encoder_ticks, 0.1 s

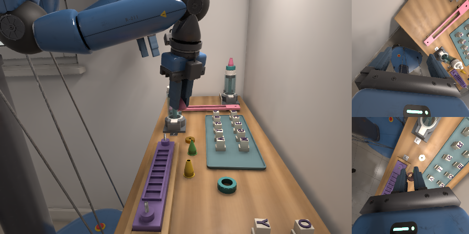R joints 14 -8 110 12 -108 64, 362 -241 138, -6 22 -97, 97 26 0, 20. L joints -6 -8 126 3 -107 -162, 402 171 218, 18 -6 -98, 18 -98 10, 94. Torso joints 845. Base. Camera 170 -747 312, 31 88 -37, 93 -35 -5
2209,1957,3301,2187,815,2777,20,1978,1953,3477,2079,835,206,94,845,0,0,2048

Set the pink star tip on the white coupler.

2217,1960,3302,2265,809,2874,16,1978,1953,3477,2079,834,206,94,845,0,0,2048
